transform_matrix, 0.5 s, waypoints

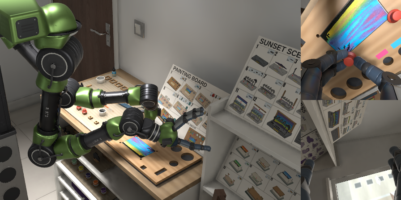R 398 -554 1194, 68 -70 24, -17 17 97, 126, tips 0 -75 146, 12 74 147, -12 74 147. L 502 -164 912, -7 -5 -100, 77 64 -9, 9, tips 0 12 145, 12 -13 147, -12 -14 147. Base. Camera -433 -1277 1952, 55 66 -51, 77 -64 1
right matrix: 0.716 -0.170 0.677 0.398 0.698 0.169 -0.696 -0.554 0.004 0.971 0.240 1.194; gripper: 0.126; thumb: 0.000 -0.075 0.146; index: 0.012 0.074 0.147; middle: -0.012 0.074 0.147
left matrix: -0.638 0.766 -0.074 0.502 0.770 0.636 -0.054 -0.164 0.005 -0.092 -0.996 0.912; gripper: 0.009; thumb: 0.000 0.012 0.145; index: 0.012 -0.013 0.147; middle: -0.012 -0.014 0.147
base: 0.000 0.000 0.000

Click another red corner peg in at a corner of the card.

right matrix: 0.716 -0.170 0.677 0.397 0.698 0.174 -0.694 -0.548 0.001 0.970 0.243 1.197
left matrix: -0.639 0.766 -0.074 0.501 0.770 0.636 -0.058 -0.160 0.003 -0.094 -0.996 0.913; gripper: 0.000; thumb: 0.000 0.000 0.139; index: 0.012 -0.002 0.143; middle: -0.012 -0.003 0.143
base: 0.001 -0.027 0.000
